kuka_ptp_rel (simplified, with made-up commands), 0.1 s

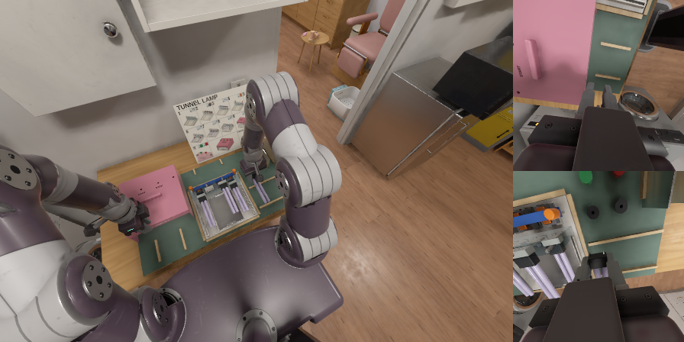R joints 4 24 36 103 -2 18 -1, 392 -217 115, -1 -1 -100, -1 -100 1, 31. L joints 5 17 20 124 0 19 -95, 351 212 178, 0 0 -100, -100 1 0, 18. Torso joints 837. Base. Camera 5 -32 830, 48 -25 -84, -45 -89 0

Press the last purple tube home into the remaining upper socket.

R: PTP_REL {A1 -3.83, A2 -0.83, A3 -0.64, A4 0.22, A5 0.13, A6 1.26, A7 3.71}
R: GRIP(0.0)
